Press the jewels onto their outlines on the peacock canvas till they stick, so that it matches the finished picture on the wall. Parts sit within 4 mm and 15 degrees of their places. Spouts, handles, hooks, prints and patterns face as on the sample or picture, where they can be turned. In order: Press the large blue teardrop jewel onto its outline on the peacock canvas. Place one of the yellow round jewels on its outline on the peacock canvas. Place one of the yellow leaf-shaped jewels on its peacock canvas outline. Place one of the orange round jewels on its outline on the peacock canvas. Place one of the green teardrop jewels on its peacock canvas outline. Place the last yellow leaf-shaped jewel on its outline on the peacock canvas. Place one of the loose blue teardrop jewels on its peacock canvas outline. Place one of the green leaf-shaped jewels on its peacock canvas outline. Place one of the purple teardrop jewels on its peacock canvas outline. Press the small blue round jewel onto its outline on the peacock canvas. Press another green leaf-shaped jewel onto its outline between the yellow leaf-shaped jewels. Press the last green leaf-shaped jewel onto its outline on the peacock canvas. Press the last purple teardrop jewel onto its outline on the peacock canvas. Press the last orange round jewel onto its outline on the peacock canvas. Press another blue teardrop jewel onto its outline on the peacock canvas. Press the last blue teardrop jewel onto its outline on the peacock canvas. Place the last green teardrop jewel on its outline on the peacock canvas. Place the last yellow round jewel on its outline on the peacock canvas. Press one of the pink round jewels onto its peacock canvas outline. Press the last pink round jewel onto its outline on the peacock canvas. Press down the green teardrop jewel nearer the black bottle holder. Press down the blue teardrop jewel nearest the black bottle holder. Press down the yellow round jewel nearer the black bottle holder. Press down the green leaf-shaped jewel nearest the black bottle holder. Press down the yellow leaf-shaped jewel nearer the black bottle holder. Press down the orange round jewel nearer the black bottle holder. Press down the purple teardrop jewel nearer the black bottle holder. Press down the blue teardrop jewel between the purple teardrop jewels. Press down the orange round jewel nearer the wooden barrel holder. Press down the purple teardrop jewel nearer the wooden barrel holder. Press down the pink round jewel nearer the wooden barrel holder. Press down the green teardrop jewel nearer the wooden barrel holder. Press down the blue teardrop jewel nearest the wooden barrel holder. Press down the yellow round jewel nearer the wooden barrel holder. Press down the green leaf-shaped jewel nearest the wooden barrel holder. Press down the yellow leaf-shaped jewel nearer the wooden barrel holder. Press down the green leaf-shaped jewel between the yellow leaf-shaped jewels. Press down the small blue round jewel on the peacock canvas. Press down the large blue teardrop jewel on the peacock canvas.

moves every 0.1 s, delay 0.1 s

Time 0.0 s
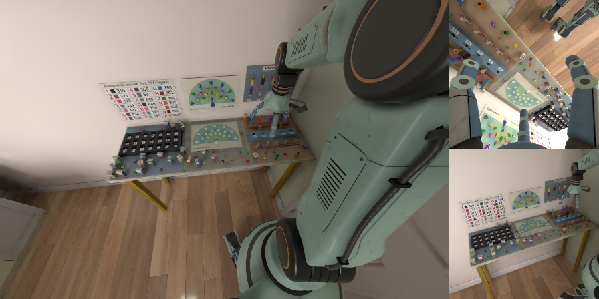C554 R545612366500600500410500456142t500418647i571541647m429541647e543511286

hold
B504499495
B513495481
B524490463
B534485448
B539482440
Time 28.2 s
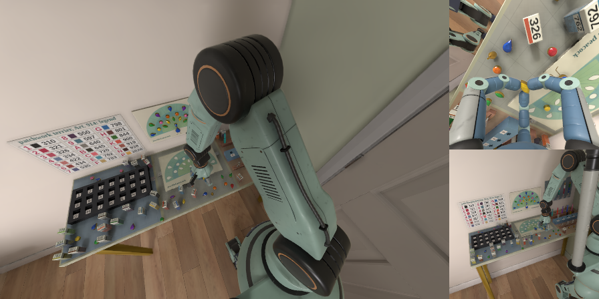C554 R473671334500600500443500582013t500485632i513507632m487507632e505532306

R474499548500509500500
R472504551500510500500
R474508549501510500500i497499498
R480516538501508500500t500502499
R486521524501505500500m503499499
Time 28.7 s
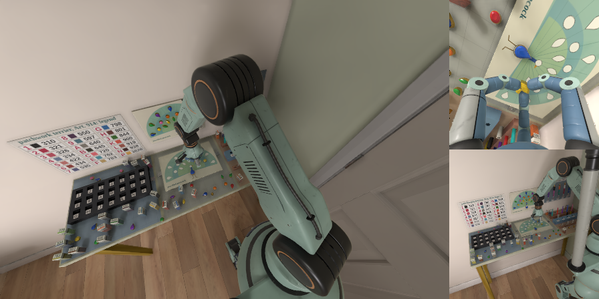C554 R459672359500600499458501591013t500485632i513507632m487507632e499546317

R493518512
R498512504
R500507501
R500503500
hold
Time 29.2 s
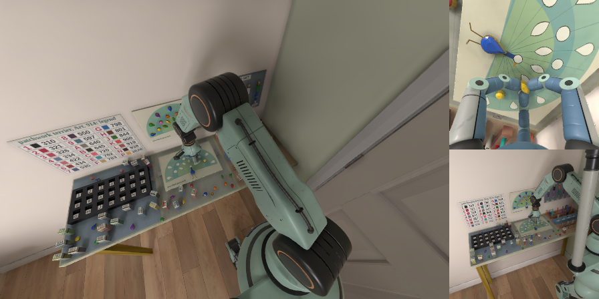C554 R456680364500600500461500592013t500486632i513507632m487507632e496552320

hold
R500502501500496500500
R500504501500492500500i497498499
R500508501500494500500
R500511500
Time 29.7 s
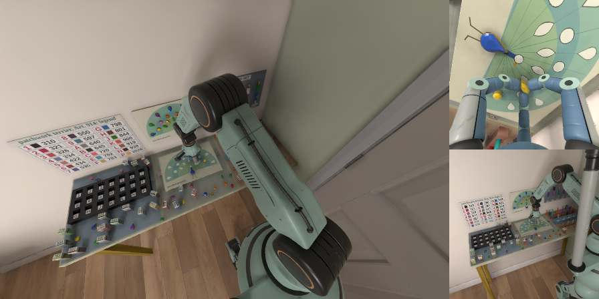C554 R456682364500600500454500589013t500486632i513507632m487507632e496554320

R500510500i497498498
R500507500
Rm503499498
R500503500
hold
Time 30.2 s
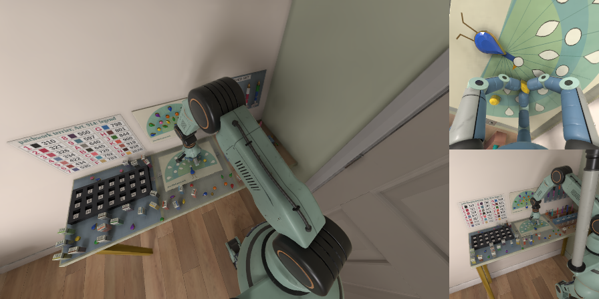C554 R456684364500600500454500589013t500485632i513507632m487507632e495555321

hold
R500501500t500501500i499499500m501499500
R500500500t500500501i499500500m501500500
Rt500498500i502501500m498501500
R500499500t500497500
R500495499
R500490499t500499500m499501500
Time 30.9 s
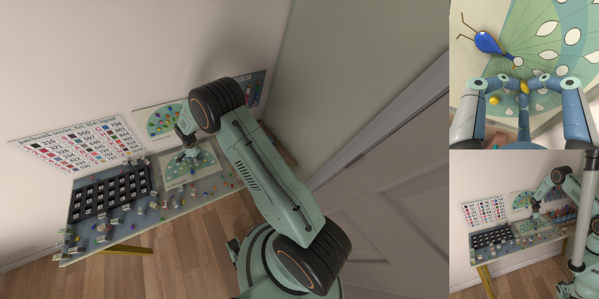C554 R456684364500600500454500589017t500483632i514508632m486507632e495555321

R500491500i501501500
Rt500499500
Ri501501501m499501501
R500500500
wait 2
R500493500t500497501i503502500m497502500
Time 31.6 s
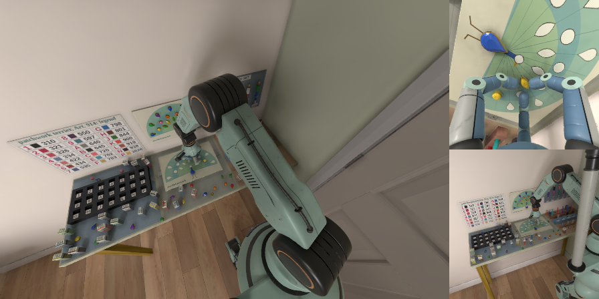C554 R456681364500600500454500589020t500482632i516509633m484509633e496553320

R502486497
R509479488500499500500
R516476477t500499500
R525480465500499500500
R532487456499499500500
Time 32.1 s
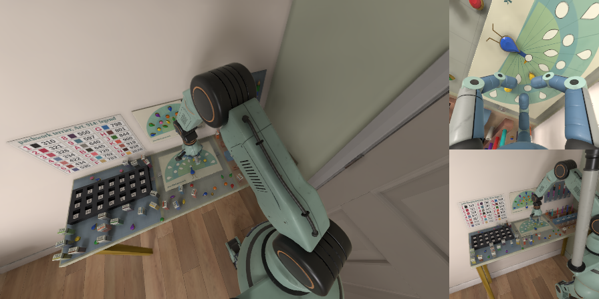C554 R461671357500600501453499588026t500479633i518510633m481510633e502540313

R534494453499498500500
R533498453
R531502456499499499500
R529505459499499499500
R524508467500499500500
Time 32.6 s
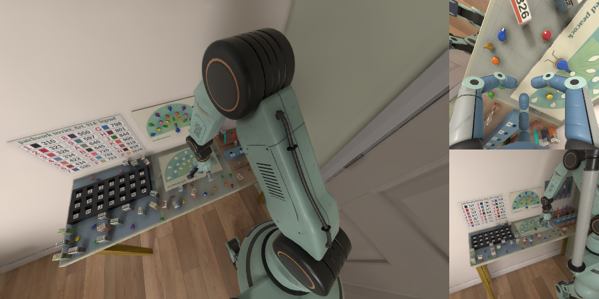C554 R481670330500600500450500587026t500479633i518510633m481511633e509528304

R518511476500499500500
R510511486
R504509494
R501506499
hold
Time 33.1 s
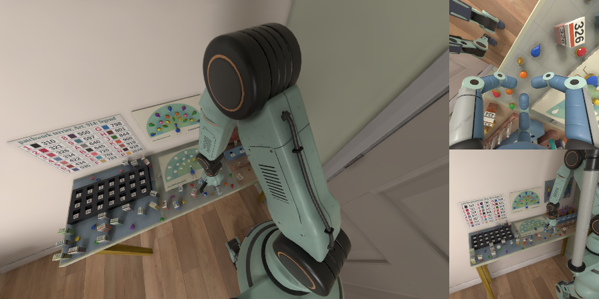C554 R487675323499600500449500586026t500479633i518510633m481511633e508529304

hold
hold
R500506500
R501513500
R501520501
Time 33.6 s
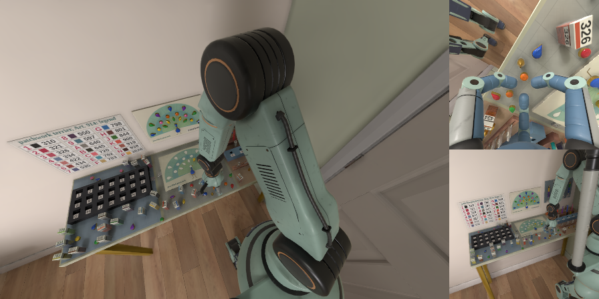C554 R487678323500600500449500586026t500479633i518510633m481511633e507531306

R501524501
R500519501
R500511500
R500506500
R500503500
